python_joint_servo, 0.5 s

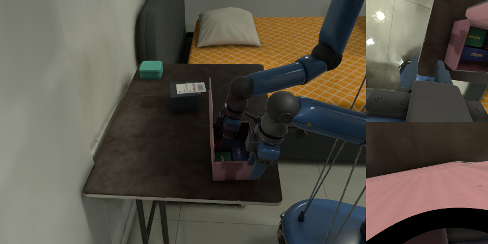R joints -15 6 84 -6 -77 26, 514 -126 20, 25 -4 -97, -18 -98 0, 65. L joints -5 4 107 11 -100 -1, 490 140 136, 17 -20 -96, -17 -97 17, 34. Torso joints 716. Camera 763 884 828, -10 -82 -57, -99 15 -4
right.servo_j([-0.258, 0.099, 1.473, -0.109, -1.336, 0.447])
right.gripper.move(0.065)
left.servo_j([-0.084, 0.073, 1.869, 0.187, -1.744, -0.021])
left.gripper.move(0.034)
torso.move(0.716)

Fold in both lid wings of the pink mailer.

right.servo_j([-0.258, 0.100, 1.462, -0.110, -1.326, 0.448])
left.servo_j([-0.084, 0.070, 1.862, 0.187, -1.735, -0.024])
torso.move(0.744)
